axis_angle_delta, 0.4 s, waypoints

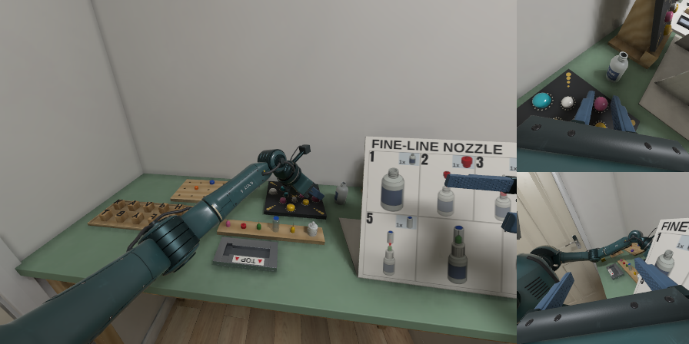R 388 -229 1062, 12 99 -7, 99 -12 -12, 110. L 673 -58 864, 40 -65 -65, -85 -52 0, 31. Base. Camera 119 18 1212, 87 18 -46, 20 -98 0

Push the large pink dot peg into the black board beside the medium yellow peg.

right position: 0.0 0.0 0.0
left position: -0.8 2.5 4.7; rotation: 0.06 -0.11 -0.99 0.5; gripper: 7.1
base: 0.0 0.0 0.0
